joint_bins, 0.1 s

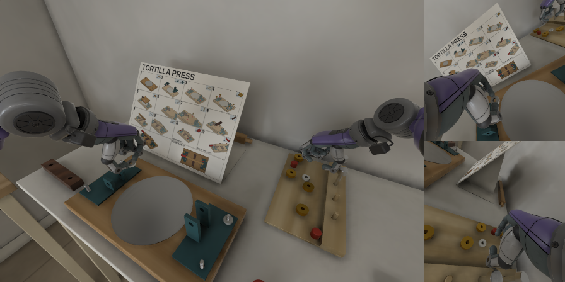R joints 121 37 -110 63 126 -46 -44, 649 -169 56, 0 0 -100, 56 83 0, 15, tips 17 26 106, 17 68 108, 6 43 74, -10 40 66. L joints 105 85 -73 129 70 -64 38, 451 291 133, 0 0 -100, -99 17 0, 7, tips 18 -31 107, 18 -62 108, 6 -44 64, -10 -42 58. Torso joints 409. Base. Camera 178 22 445, 78 20 -59, 25 -97 0

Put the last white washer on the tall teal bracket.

128 128 128 128 128 128 128 40 128 128 128 128 128 128 128 128 128 128 128 128 122 140 125 120 138 143 106 0 128 128 128 128 128 128 128 128 128 128 128 128 128 128 128 128
